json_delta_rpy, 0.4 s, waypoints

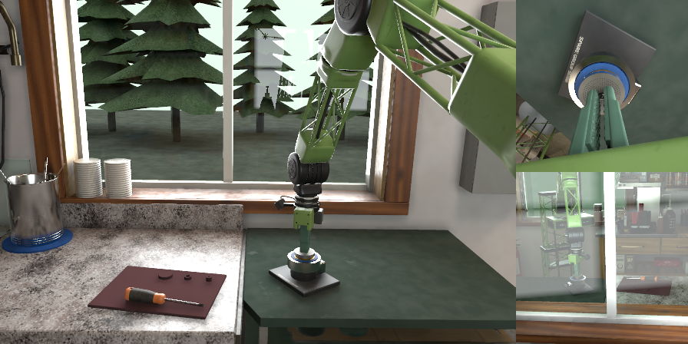R 902 -257 84, 0 0 -100, 63 -78 0, 8. Base. Camera 69 490 581, 79 -56 -24, -57 -82 1

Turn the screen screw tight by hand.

{"arm": {"position": {"x": -0.1, "y": -0.1, "z": 1.2}, "rotation": {"roll": 0.0, "pitch": 0.0, "yaw": -36.4}, "grip": 0.00}, "base": {"forward": 0.1, "left": 0.1, "turn_left": 0.0}}
